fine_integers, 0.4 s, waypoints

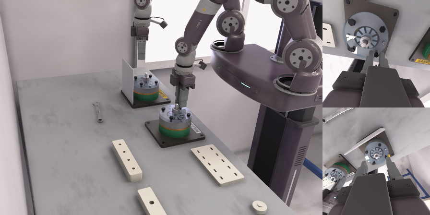R 348 -379 1053, 0 0 -100, -33 -94 0, 56. L 292 -104 953, 0 -1 -100, 1 -100 1, 20. Base. Camera 844 872 1527, -38 -79 -47, -91 41 6
34802,-37934,105302,30956,-5307,4,5600,29245,-10442,95290,31346,222,-58,1974,0,0,0

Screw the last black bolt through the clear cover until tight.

34815,-37937,105299,30961,-5308,-7,5600,29280,-10528,95332,28273,13614,-38,1974,17,-17,0
